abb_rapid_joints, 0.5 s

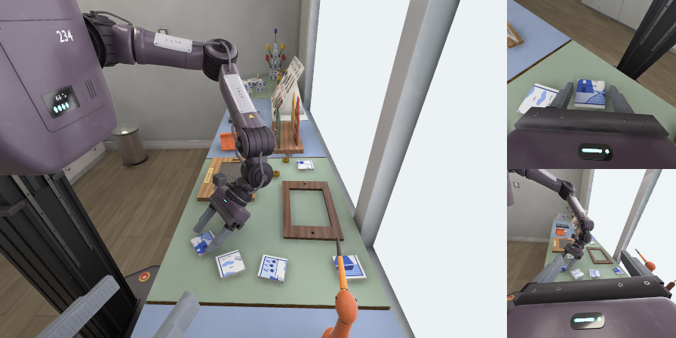R joints 20 107 -73 112 41 63 -120, 364 -302 248, 33 94 -7, 91 -30 29, 110. L joints 79 18 -117 82 -46 44 -165, 333 -30 24, -62 -47 -63, -60 80 0, 68. Torso joints 706. Base. Camera 494 -423 482, -6 84 -54, 100 5 -4
T_ROB_R: MoveAbsJ [20.5,106.7,-73.4,112.4,40.6,62.6,-119.6], vmax, fine, tool0;
T_ROB_R: g_MoveTo 110.0;
T_ROB_L: MoveAbsJ [78.8,18.4,-117.4,82.0,-45.9,43.5,-164.8], vmax, fine, tool0;
T_ROB_L: g_MoveTo 68.4;
Set_torso [706.1];
Set_base [0.0,0.0,0.0];

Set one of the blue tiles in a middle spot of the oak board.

T_ROB_L: MoveAbsJ [78.7,18.3,-117.5,81.6,-45.8,43.6,-165.0], vmax, fine, tool0;
T_ROB_L: g_MoveTo 47.8;
Set_base [-0.2,0.2,0.0];
